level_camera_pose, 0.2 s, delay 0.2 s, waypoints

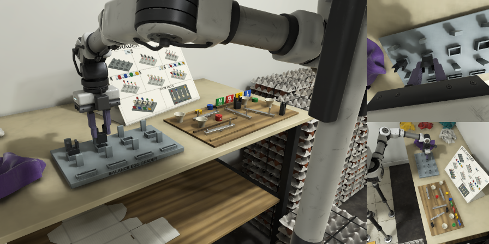R -227 346 743, 0 100 0, 81 0 59, 28. Base. Camera 423, 0 39 92, 100 -1 0
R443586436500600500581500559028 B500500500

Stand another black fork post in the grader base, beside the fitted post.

R443587436500600500581500559020 B501500500
